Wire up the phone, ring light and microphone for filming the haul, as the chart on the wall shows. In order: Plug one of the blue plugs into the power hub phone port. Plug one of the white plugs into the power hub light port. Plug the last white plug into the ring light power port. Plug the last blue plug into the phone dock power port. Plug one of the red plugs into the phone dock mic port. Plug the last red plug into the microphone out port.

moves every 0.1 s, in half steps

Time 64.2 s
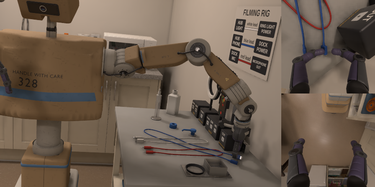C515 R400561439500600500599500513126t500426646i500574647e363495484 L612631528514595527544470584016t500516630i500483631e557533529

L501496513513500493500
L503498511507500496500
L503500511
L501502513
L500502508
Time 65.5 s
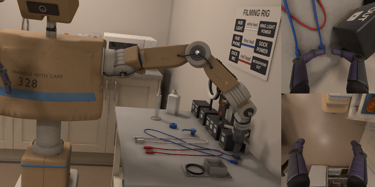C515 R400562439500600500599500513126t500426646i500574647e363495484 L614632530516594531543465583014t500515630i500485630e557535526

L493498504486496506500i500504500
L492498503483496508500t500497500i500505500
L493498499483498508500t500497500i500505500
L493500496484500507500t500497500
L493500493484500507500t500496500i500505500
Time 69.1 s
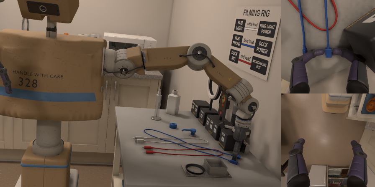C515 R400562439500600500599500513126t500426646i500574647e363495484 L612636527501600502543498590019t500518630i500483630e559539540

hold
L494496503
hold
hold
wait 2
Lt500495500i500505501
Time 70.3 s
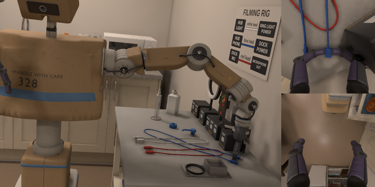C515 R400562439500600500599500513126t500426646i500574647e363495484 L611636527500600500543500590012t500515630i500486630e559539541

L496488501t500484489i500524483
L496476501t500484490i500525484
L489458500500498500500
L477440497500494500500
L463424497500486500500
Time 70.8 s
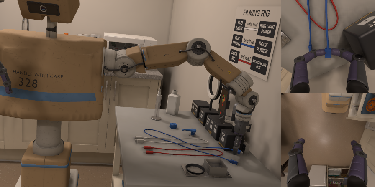C515 R400562439500600500599500513126t500426646i500574647e363495484 L610628526501600500541500591010t500514629i500487629e558533543

L449416497499474501500
L442410501500466503500e466430531
L438410508501464501500e462432532
L439412521501462501500e457438539
L446420539500464503500
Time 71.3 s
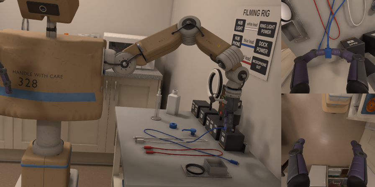C515 R400562439500600500599500513126t500426646i500574647e363495484 L595606527501600500512500599010t500514629i500487629e548514554

L455430554500466503500
L466444559500468503500
L476458555501476501500
L481468544501486501500
L489480525501494501500
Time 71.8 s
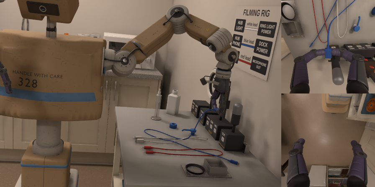C515 R400561439500600500599500513126t500426646i500574647e363495484 L587593541501600500488500599010t500514629i500487629e538506566

L494490511
hold
hold
L497496503
B497500500
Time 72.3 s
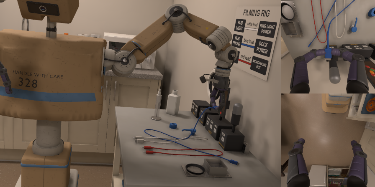C515 R400562439500600500599500513126t500426646i500574647e363495484 L587592542500600500487500599010t500514629i500487629e537505566

B488499500
B475497500
B462495501
B452495501
B444494501
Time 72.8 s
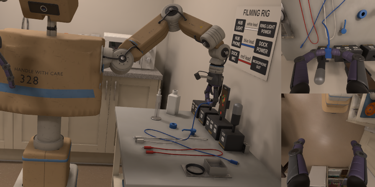C515 R397561455500600500599500513126t500426646i500574647e358495500 L583592558500600500487500599010t500514629i500487629e533505583

B440493501
B438493501
B439493501
B444494501
B452495501
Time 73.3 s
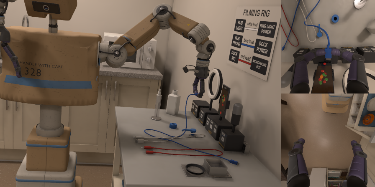C515 R389561486500600500599500513126t500426646i500574647e352495530 L575592590500600500487500599010t500514629i500487629e526505613

B462496501
B475497501
hold
hold
hold
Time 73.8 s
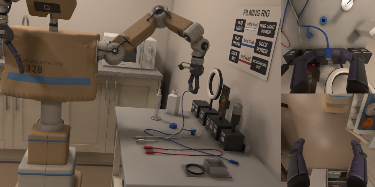C515 R387562497500600500599500514126t500426646i500574647e350496541 L573592601500600500486500599010t500514629i500487629e523506625

hold
hold
hold
hold
hold
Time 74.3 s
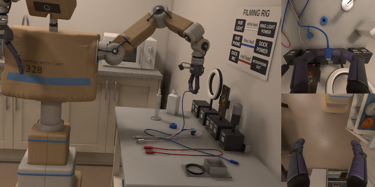C515 R387561497500600500599500514126t500426646i500574647e349495541 L573592601500600500486500599010t500514629i500487629e523505625

L499508493
L500522483
L503538472
L504552465
L503564460
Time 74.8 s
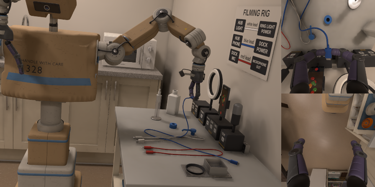C515 R387562497500600500599500514126t500426646i500574647e349495541 L574598596500600501486499599010t500514629i500487629e528510622

L500568463499502499500
L499562473
L497554480
L497540489
L499526493
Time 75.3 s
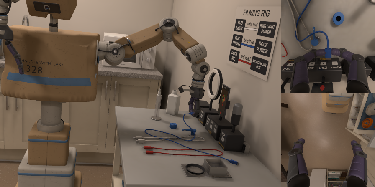C515 R387562497500600500599500514126t500426646i500574647e349495541 L574617588500600500487500599010t500514629i500487629e536520619

L497512497
hold
hold
Lt500484489i500524485
L499496501
R497498503
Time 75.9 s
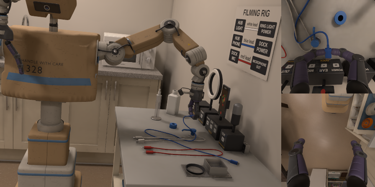C515 R387562497500600500599500514126t500426646i500574647e349495541 L574619587500600500487500599010t500514629i500487629e536521619

L489494503
L475492506
L456486510
L436482512
L426476525
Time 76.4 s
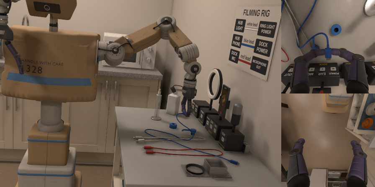C515 R387561497500600500599500514126t500426646i500574647e349495541 L564616589501600500487500599010t500514629i500487629e533518624

L428470546499500501500
L449468571
L480468588
L508472593
L528478593
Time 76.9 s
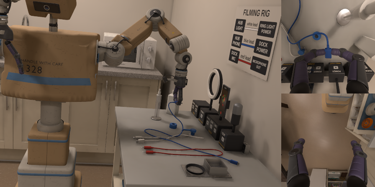C515 R387561497500600500599500514126t500426646i500574647e349495541 L557609609500600499487501599010t500514629i500487629e519511639

L542486591500500500500
L553494588500500500500
L558504581500500500500
L558514581
L546526584
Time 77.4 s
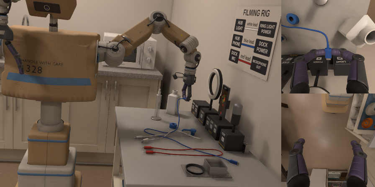C515 R387562497500600500599500514126t500426646i500574647e349495541 L572611632499600498487502599010t500514629i500487629e520514640

L529538586
L514546585500500497500
L502552585
L500548574
L503540557
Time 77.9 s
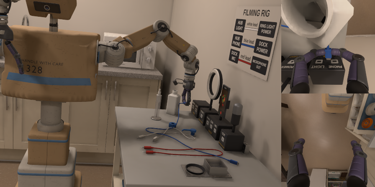C515 R387561497500600500599500514126t500426646i500574647e349495541 L576624653500600497487503599010t500514629i500487629e525524644

L506528537
L508516517
L506506506
L503500503
hold
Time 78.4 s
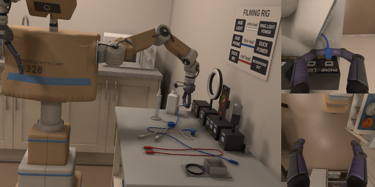C515 R387562497500600500599500514126t500426646i500574647e349496541 L578627657500600498487502599010t500514629i500487629e527529645

hold
hold
hold
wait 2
L501496501494500500500
L506498503487500499500
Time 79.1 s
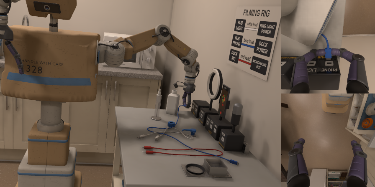C515 R387562497500600500599500514126t500426646i500574647e349495541 L578627657500600497487503599010t500514629i500487629e527530645

L508500506486500497500
L510498504489500497500
L508496503493500499500
L507496501
L506498503
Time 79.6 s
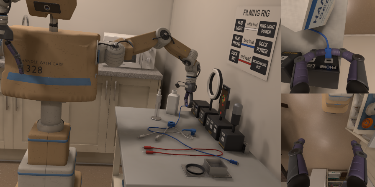C515 R387561497500600500599500514126t500426646i500574647e349496541 L581628657502599488487512598010t500514629i500487629e528534645

L506498503
L506498503
L506496503
L506496503
L508496503
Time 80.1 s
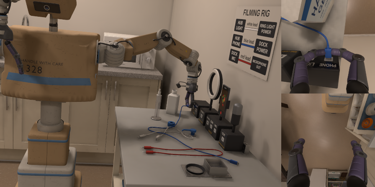C515 R387562497500600500599500514126t500426646i500574647e349496541 L582628657501599488487512598010t500514629i500487629e530535644

L511498503
L514498503
L514496503
L516496501
Li500524483
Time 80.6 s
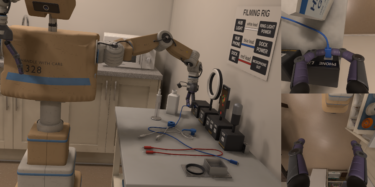C515 R387562497500600500599500514126t500426646i500574647e350496541 L584628658502599488487512598010t500514629i500487630e531537643

L510498501
hold
hold
L504496501
L500496500
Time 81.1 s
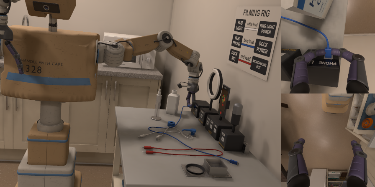C515 R387562497500600500599500514126t500426646i500574647e350496541 L584628658502599488487512598010t500514629i500487629e531537643

L497496500
L494496500
L494494500
hold
hold
Lt500492495i500514493
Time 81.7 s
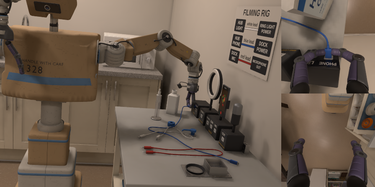C515 R387561497500600500599500514126t500426646i500574647e349496541 L584628658502599488487512598010t500514629i500487629e530536644

L499496501t500501500i500501500
Lt500502500i500498500
L496494501t500503500i500497500
L490480496500502500500
L485466484500506500500
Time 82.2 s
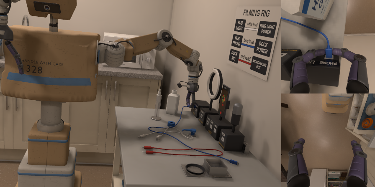C515 R387562497500600500599500514126t500426646i500574647e349496541 L583626657502599488488512599017t500518630i500484630e530534644

L472472457500524500500i500499500
L459484428501544501500t500499499
L452492412503554500500i500498500
L452498406503558500500
L452500404503560500500
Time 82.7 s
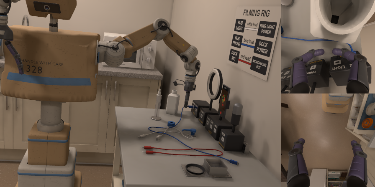C515 R387562497500600500599500514126t500426646i500574647e349496541 L573623638498600491526509596019t500519629i500483630e525521642

L454500405500560500500t500500501
L452498406500558500500
L452498406501558499500
L452498406501558499500i500500501
L451496405501560499500
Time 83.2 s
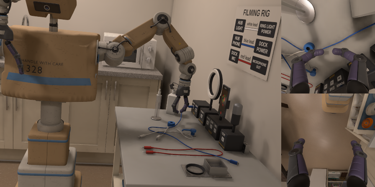C515 R387562497500600500599500514126t500426646i500574647e349495541 L561623612496600496573506568020t500519630i500482630e526514633

L452496406501558499500
L454498405499558499500e519494451
L454498408499558499500e521498448
L452498406500558497500
L451498405500558497500
